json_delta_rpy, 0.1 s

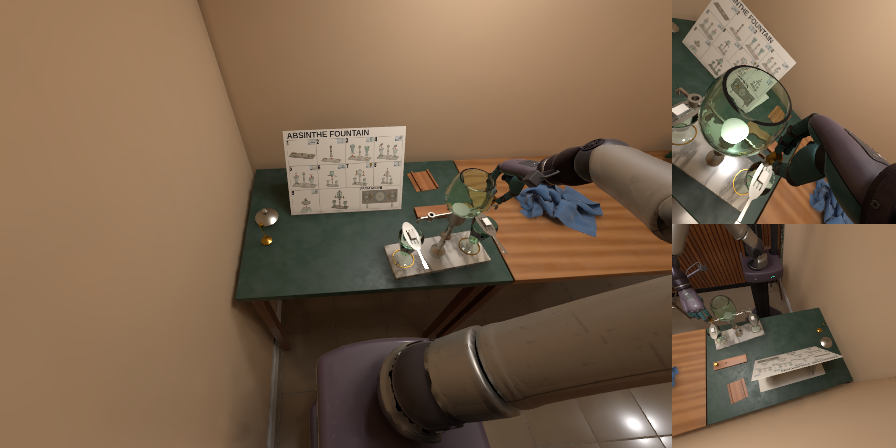R 468 -311 279, 4 1 -100, 96 26 4, 12, tips 15 32 125, 23 55 123, 6 63 125, -10 40 66, -22 39 59. Base. Camera 12 147 795, 61 -5 -79, -8 -100 0

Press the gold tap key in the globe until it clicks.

{"arm": {"position": {"x": 3.7, "y": -0.7, "z": 9.5}, "rotation": {"roll": 0.1, "pitch": 0.1, "yaw": 0.0}, "grip": 0.45, "index": {"index_x": -0.6, "index_y": 2.2, "index_z": -0.1}, "middle": {"middle_x": 0.0, "middle_y": -2.9, "middle_z": 0.2}}}
